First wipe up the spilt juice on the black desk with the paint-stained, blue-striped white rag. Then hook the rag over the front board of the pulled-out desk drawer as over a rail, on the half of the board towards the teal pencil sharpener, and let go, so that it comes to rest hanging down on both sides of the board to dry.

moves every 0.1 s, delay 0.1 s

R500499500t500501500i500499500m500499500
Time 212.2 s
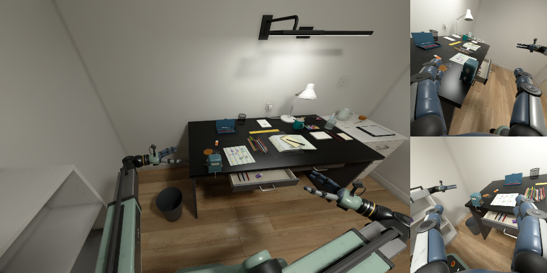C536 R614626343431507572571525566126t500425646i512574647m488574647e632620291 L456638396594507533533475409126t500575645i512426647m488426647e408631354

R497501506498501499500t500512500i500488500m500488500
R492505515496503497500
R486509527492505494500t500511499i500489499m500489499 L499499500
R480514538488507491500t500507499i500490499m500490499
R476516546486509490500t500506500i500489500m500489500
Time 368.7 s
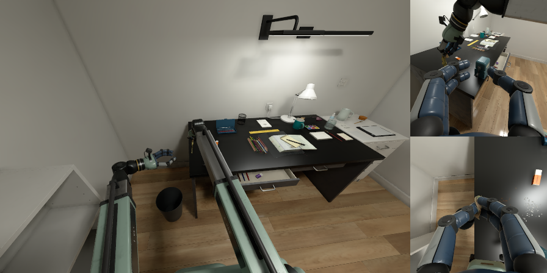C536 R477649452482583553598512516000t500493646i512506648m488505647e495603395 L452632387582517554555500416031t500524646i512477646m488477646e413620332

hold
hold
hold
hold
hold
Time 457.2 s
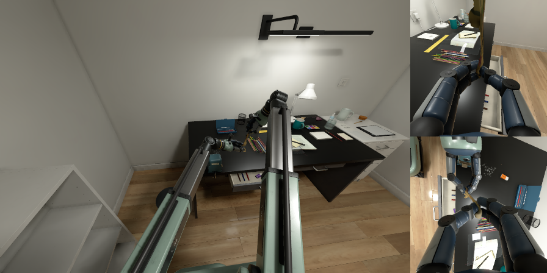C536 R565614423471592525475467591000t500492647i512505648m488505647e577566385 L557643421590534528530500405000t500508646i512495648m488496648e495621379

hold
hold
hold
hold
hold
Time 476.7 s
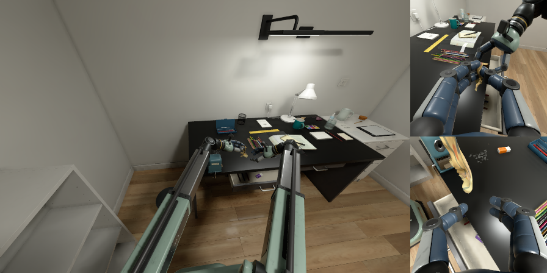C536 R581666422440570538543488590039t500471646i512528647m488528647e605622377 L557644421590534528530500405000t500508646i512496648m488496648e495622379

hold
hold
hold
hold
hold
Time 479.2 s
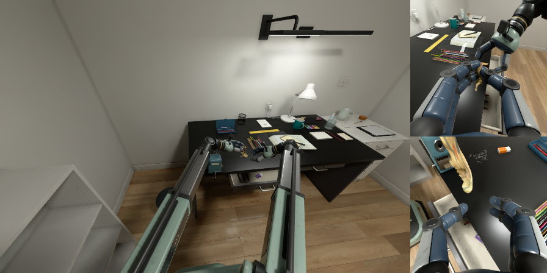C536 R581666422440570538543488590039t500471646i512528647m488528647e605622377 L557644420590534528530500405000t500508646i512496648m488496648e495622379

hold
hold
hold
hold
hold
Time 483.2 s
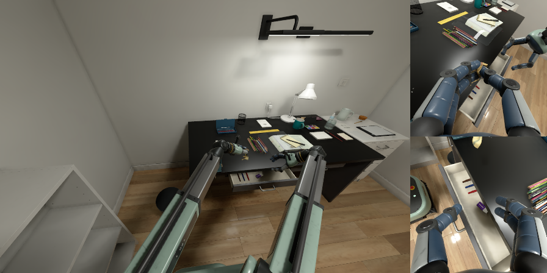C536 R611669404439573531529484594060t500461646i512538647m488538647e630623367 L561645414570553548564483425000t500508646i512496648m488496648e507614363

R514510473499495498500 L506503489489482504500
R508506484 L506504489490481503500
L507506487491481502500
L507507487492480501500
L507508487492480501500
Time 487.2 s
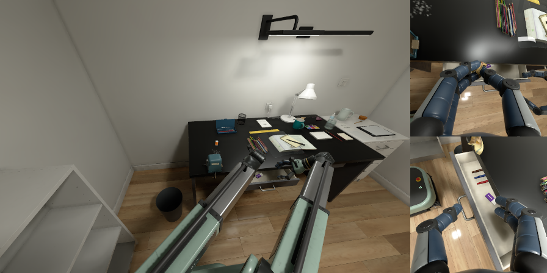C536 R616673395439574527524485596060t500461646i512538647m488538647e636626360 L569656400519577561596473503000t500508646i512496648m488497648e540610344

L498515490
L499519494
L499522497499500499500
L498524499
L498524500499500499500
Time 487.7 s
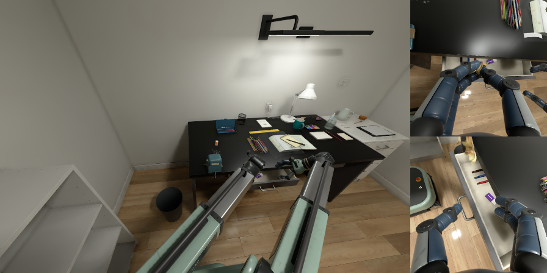C536 R616673395439574527524485596060t500461646i512538647m488538647e636626360 L569664397520578559596473504000t500508646i512496648m488497648e540615342

L498524500499500500500
L499520500
L499513500
hold
hold
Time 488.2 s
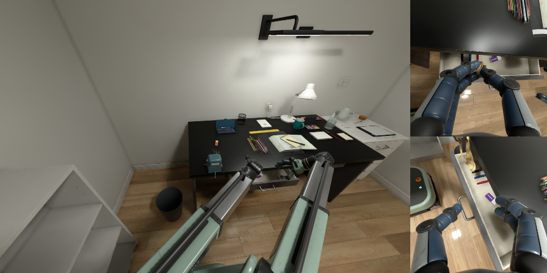C536 R616673395439574527524485596060t500461646i512538647m488538647e636626360 L568673397520579559596473504000t500508646i512496648m488497648e539623342

hold
hold
hold
hold
hold
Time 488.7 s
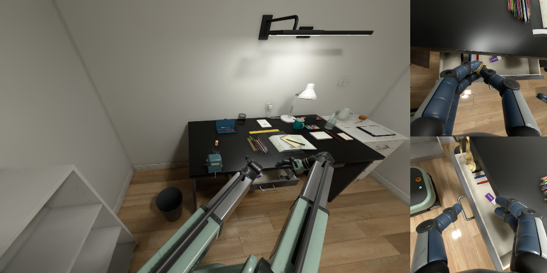C536 R616673395439574527524485596060t500461646i512538647m488538647e636626360 L568673397520579559596473504000t500508646i512496648m488497648e539624342

hold
hold
hold
hold
hold
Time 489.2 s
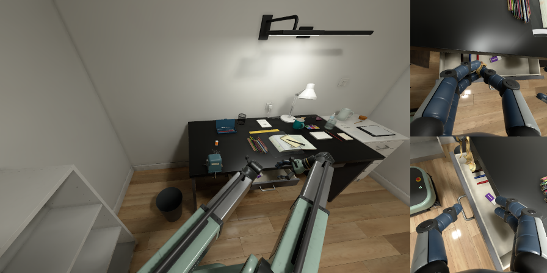C536 R616673395439574527524485596060t500461646i512538647m488538647e636626360 L568673397520579559596473504000t500508646i512496648m488497648e539623342

hold
hold
hold
hold
hold
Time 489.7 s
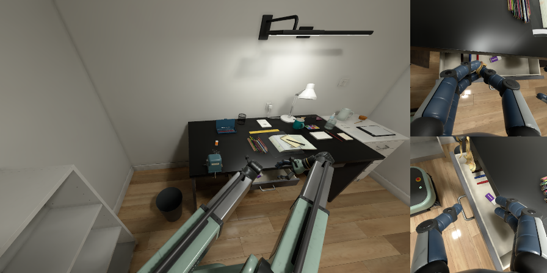C536 R616673395439574527524485596060t500461646i512538647m488538647e636626360 L568673397520579559596473504000t500508646i512496648m488497648e539623342

hold
hold
hold
hold
hold
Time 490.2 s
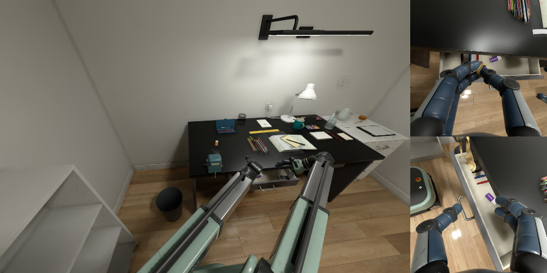C536 R616673395439574527524485596060t500461646i512538647m488538647e636626360 L568673397520579559596473504000t500508646i512496648m488497648e539623342

L499508497
L499517494
L500524490
L501523487
L501519483499500500500
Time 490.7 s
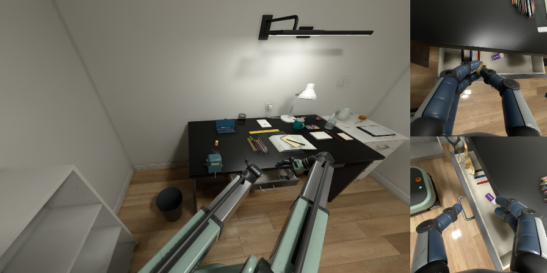C536 R616673395439574527524485596060t500461646i512538647m488538647e636626360 L569679394520579559596473504000t500508646i512496648m488497648e539627341

L502516479
L502513476498501500500
L502513476
L501516479
L502519482499500499500
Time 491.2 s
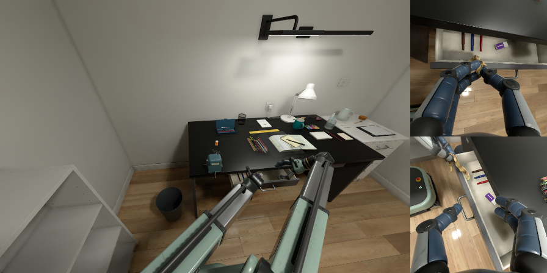C536 R616673395439574527524485596060t500461646i512538647m488538647e636626360 L570686385520580557596473504000t500508646i512496648m488497648e539633334

L501523486
L501525490498500500500
L500525493
L500524495
L499522498
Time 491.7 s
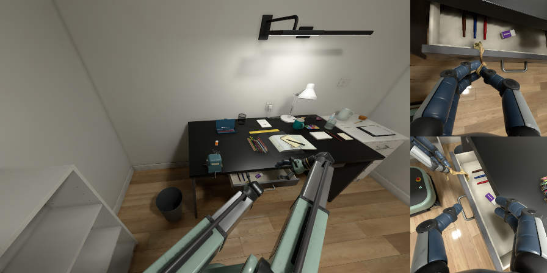C536 R616673395439574527524485596060t500461646i512538647m488538647e636626360 L570697380520581556596473504000t500508646i512496648m488497648e540641330

L499521500
L499519502
L499518504
L498518504
L498516505
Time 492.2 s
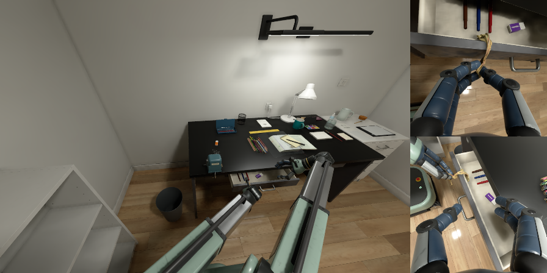C536 R616673395439574527524485596060t500461646i512538647m488538647e636626360 L570706381520581555596473504000t500507646i512496648m488497648e540649330

L499511503
hold
hold
L499499500
hold
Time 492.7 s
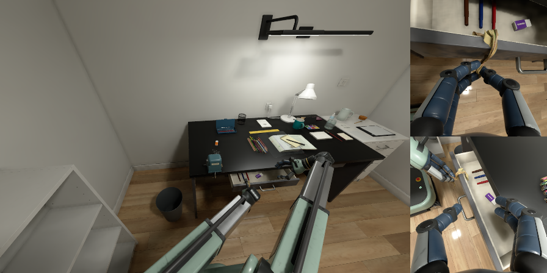C536 R616673395439574527524485596060t500461646i512538647m488538647e636626360 L570710382520581556596473504000t500507646i512496648m488497648e540653331

hold
hold
hold
hold
hold
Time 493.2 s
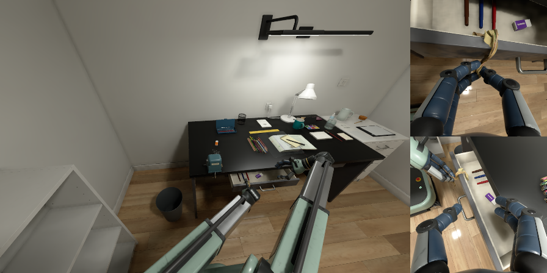C536 R616673395439574527524485596060t500461646i512538647m488538647e636626360 L570710382520581555596473504000t500507646i512496648m488497648e540653331

hold
hold
hold
hold
hold
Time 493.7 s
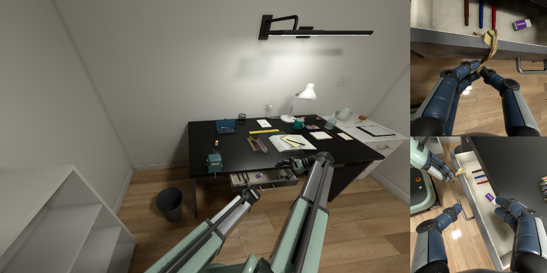C536 R616673395439574527524485596060t500461646i512538647m488538647e636626360 L570710382520581555596473504000t500507646i512496648m488497648e540653331

hold
hold
hold
hold
hold
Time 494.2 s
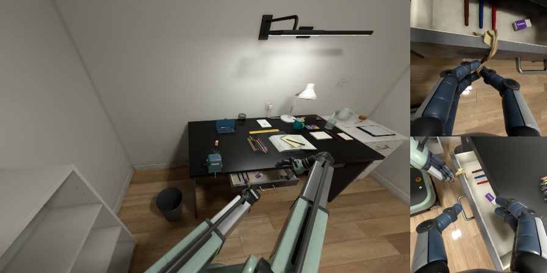C536 R616673395439574527524485596060t500461646i512538647m488538647e636626360 L570710382520581555596473504000t500507646i512496648m488497648e540653331

hold
hold
hold
hold
hold
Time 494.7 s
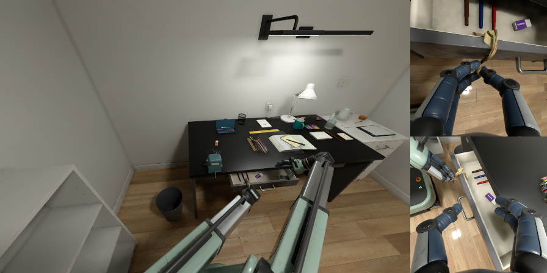C536 R616673395439574527524485596060t500461646i512538647m488538647e636626360 L570710382520581555596473504000t500507646i512496648m488497648e540653331

hold
hold
hold
hold
hold
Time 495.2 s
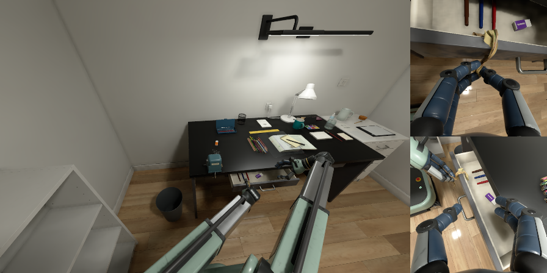C536 R616673395439574527524485596060t500461646i512538647m488538647e636626360 L570710382520581555596473504000t500508646i512496648m488497648e540653331

hold
hold
hold
hold
hold
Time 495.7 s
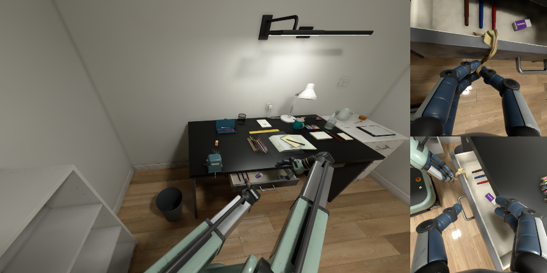C536 R616673395439574527524485596060t500461646i512538647m488538647e636626360 L570710382520581555596473504000t500508646i512496648m488497648e540653331

hold
hold
hold
hold
hold
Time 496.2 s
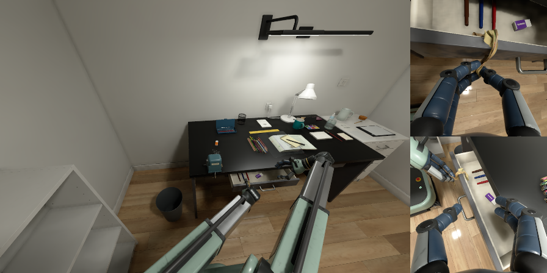C536 R616673395439574527524485596060t500461646i512538647m488538647e636626360 L570710382520581555596473504000t500508646i512496648m488497648e540653331

hold
hold
hold
hold
hold
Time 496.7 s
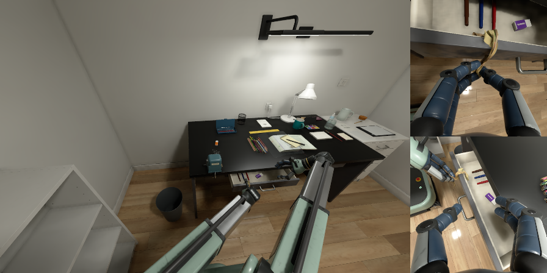C536 R616673395439574527524485596060t500461646i512538647m488538647e636626360 L570710382520581555596473504000t500508646i512496648m488497648e540653331

hold
hold
hold
hold
hold
